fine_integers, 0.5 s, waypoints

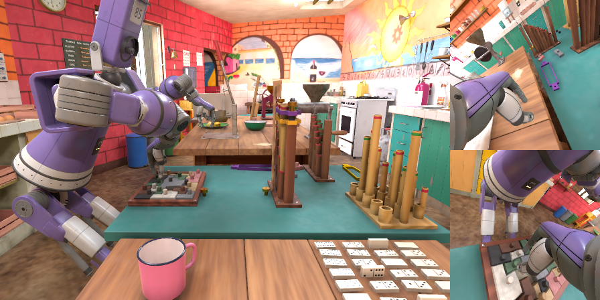R 294 -130 849, -2 2 -100, -68 73 3, 14, tips 15 26 124, 15 67 126, 6 43 72, -10 40 64. L 421 300 951, 0 0 -100, -99 -16 0, 14, tips 15 -26 125, 15 -67 125, 6 -44 74, -10 -40 66. Base. Camera 551 -998 1128, -3 97 -22, 100 3 -1
29367,-12960,84892,11419,-29190,-391,1386,1453,2640,12431,1539,6731,12571,631,4320,7235,-992,4030,6450,42106,29969,95079,-23881,20411,4,1420,1539,-2631,12453,1531,-6711,12547,618,-4390,7402,-1023,-4026,6573,0,0,0

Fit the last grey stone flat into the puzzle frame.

33382,-18303,86786,1219,-31344,-268,1389,1468,2610,12432,1529,6727,12567,623,4328,7369,-992,4069,6525,42102,29997,95061,-23881,20405,19,1425,1552,-2617,12453,1516,-6731,12545,659,-4379,7345,-1027,-4078,6548,0,0,0
